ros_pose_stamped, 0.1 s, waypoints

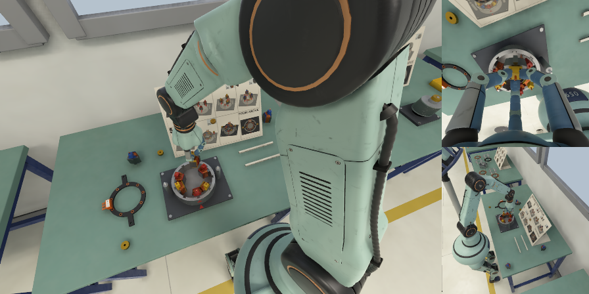R 391 171 154, 0 0 -100, -76 -65 0, 8, tips 0 -14 146, 11 8 146, -8 4 145. Base. Camera 37 187 697, 53 -18 -83, -32 -95 0
pose: {position: {x: 0.3910, y: 0.1714, z: 0.1543}, orientation: {x: 0.908, y: -0.419, z: 0.000, w: 0.001}}
gripper: {position: 0.0083}
thumb: {thumb_x: 0.0000, thumb_y: -0.0137, thumb_z: 0.1460}
index: {index_x: 0.0109, index_y: 0.0081, index_z: 0.1464}
middle: {middle_x: -0.0080, middle_y: 0.0044, middle_z: 0.1449}
base: {forward: 0.0000, left: 0.0000, turn_left: 0.000}

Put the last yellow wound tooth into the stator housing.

pose: {position: {x: 0.3911, y: 0.1715, z: 0.1463}, orientation: {x: 0.908, y: -0.420, z: 0.000, w: -0.001}}
gripper: {position: 0.0000}
thumb: {thumb_x: -0.0010, thumb_y: -0.0007, thumb_z: 0.1390}
index: {index_x: -0.0031, index_y: -0.0058, index_z: 0.1354}
middle: {middle_x: 0.0030, middle_y: -0.0006, middle_z: 0.1380}
base: {forward: 0.0004, left: 0.0001, turn_left: 0.001}
